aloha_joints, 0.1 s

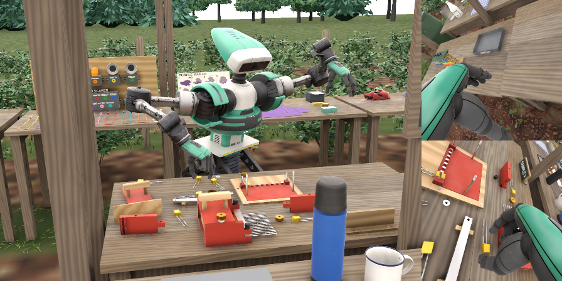R joints 77 119 -72 106 130 -62 -56, 343 -514 955, 0 1 -100, 82 57 0, 25, tips 15 19 124, 15 75 125, 6 44 74, -10 40 66, -21 39 59. L joints 121 68 -70 121 88 -98 51, 440 231 1153, 0 0 -100, -100 0 0, 96, tips 15 12 123, 21 -106 124, 4 -106 125, -13 -107 122, -28 -104 102. Torso joints 206. Base. Camera 1408 -1510 1505, -69 67 -28, 71 71 -3
[2.110, 1.191, -1.219, 2.106, 1.531, -1.703, 0.896, 1.00, 0.015, 0.012, 0.123, 0.021, -0.106, 0.124, 0.004, -0.106, 0.125, -0.013, -0.107, 0.122, -0.028, -0.104, 0.102, 1.342, 2.083, -1.259, 1.847, 2.276, -1.074, -0.977, 0.26, 0.015, 0.019, 0.124, 0.015, 0.075, 0.125, 0.006, 0.044, 0.074, -0.010, 0.040, 0.066, -0.021, 0.039, 0.059, 0.206, 0.000, 0.000, 0.000]

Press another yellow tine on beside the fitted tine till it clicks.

[2.110, 1.191, -1.219, 2.107, 1.530, -1.702, 0.896, 1.00, 0.015, 0.012, 0.123, 0.021, -0.106, 0.124, 0.004, -0.106, 0.125, -0.013, -0.107, 0.122, -0.028, -0.104, 0.102, 1.277, 2.170, -1.259, 1.868, 2.203, -0.886, -0.699, 0.26, 0.015, 0.019, 0.124, 0.015, 0.074, 0.125, 0.006, 0.044, 0.074, -0.010, 0.040, 0.066, -0.021, 0.039, 0.059, 0.206, 0.000, 0.000, 0.000]
